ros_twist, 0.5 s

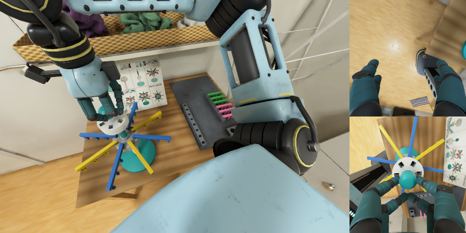R 357 -36 340, 1 -1 -100, 87 -49 1, 26, tips 19 -20 130, 19 22 131, -19 6 126, -19 -6 126. L 354 379 236, 0 0 -100, 0 -100 0, 112, tips 19 66 131, 19 -66 131, -19 -66 131, -19 66 131. Base. Head -38 54. Camera 110 -44 573, 46 -36 -81, -62 -79 0

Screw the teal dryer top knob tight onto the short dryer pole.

right_twist: {linear: {x: -0.011, y: 0.035, z: 0.000}, angular: {x: 0.00, y: 0.01, z: -2.17}}
right_gripper: {position: 0.011}
right_thumb: {thumb_x: 0.000, thumb_y: -0.006, thumb_z: 0.002}
right_index: {index_x: 0.000, index_y: 0.011, index_z: 0.005}
right_middle: {middle_x: 0.000, middle_y: 0.009, middle_z: 0.005}
right_ring: {ring_x: 0.000, ring_y: -0.009, ring_z: 0.005}
left_twist: {linear: {x: 0.000, y: 0.000, z: 0.000}, angular: {x: 0.00, y: 0.00, z: 0.00}}
left_gripper: {position: 0.112}
left_thumb: {thumb_x: 0.000, thumb_y: 0.000, thumb_z: 0.000}
left_index: {index_x: 0.000, index_y: 0.000, index_z: 0.000}
left_middle: {middle_x: 0.000, middle_y: 0.000, middle_z: 0.000}
left_ring: {ring_x: 0.000, ring_y: 0.000, ring_z: 0.000}
cmd_vel: {linear: {x: 0.000, y: 0.000}, angular: {z: 0.000}}
head: {pan: 0.00, tilt: 0.00}
